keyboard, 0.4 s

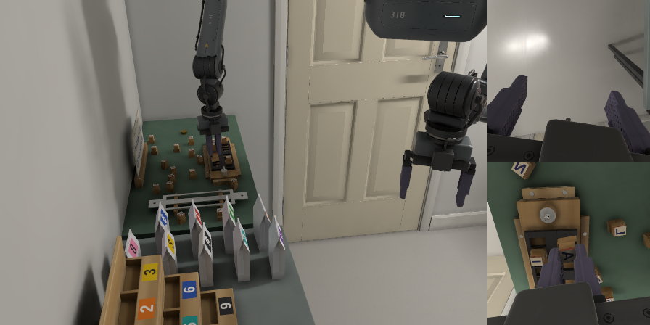R -116 674 1307, 0 100 0, -96 0 -27, 17. L 360 482 726, 0 100 0, -95 0 30, 94. Base. Camera 773, -1 48 87, 100 2 0

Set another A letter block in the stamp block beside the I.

R> d35 f1 w52 e7 x8
